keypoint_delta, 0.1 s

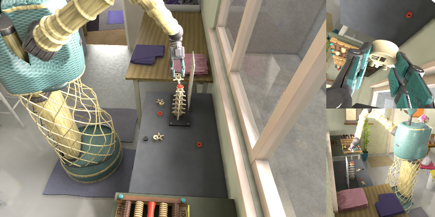R 85 721 959, 7 76 -64, 99 0 12, 40. Base. Camera 1171, 0 72 69, 100 0 0

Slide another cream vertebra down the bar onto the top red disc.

R524493543486501507477501492 B500500500
